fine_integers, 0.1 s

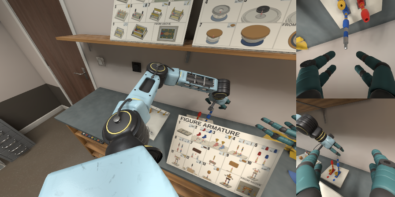R 643 164 337, 21 98 -8, 98 -21 0, 112, tips 19 -66 131, 19 66 131, -19 66 131, -19 -66 131. L 640 408 240, 58 27 -77, -42 91 0, 45, tips 19 31 131, 19 -31 131, -19 -31 131, -19 30 131. Base. Head 72 38. Camera 81 84 655, 23 75 -62, 95 -30 0
64272,16388,33710,-14294,-11525,-13128,11170,1859,-6596,13111,1857,6592,13112,-1857,6581,13117,-1857,-6589,13113,64042,40790,24045,-5342,24006,1874,4516,1862,3076,13090,1857,-3060,13121,-1857,-3067,13126,-1857,3010,13119,0,0,0,12645,6685

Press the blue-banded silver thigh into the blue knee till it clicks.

64271,16389,33706,-14296,-11527,-13131,11170,1859,-6583,13117,1857,6567,13123,-1857,6567,13123,-1857,-6567,13123,64146,40807,21833,-5273,24029,1839,3586,1862,2622,13089,1857,-2601,13119,-1857,-2610,13124,-1857,2552,13117,3,1,-1,12640,6685
